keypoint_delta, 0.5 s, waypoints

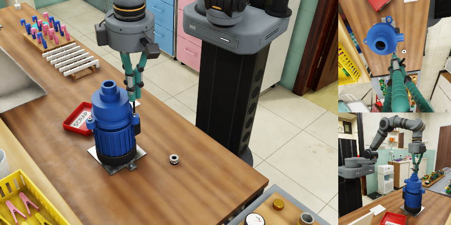R -79 507 673, -1 100 -1, 24 1 97, 4. Base. Camera 732, 1 64 77, 100 -1 0

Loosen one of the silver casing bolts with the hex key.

R498500502524500510483500487 B500500500
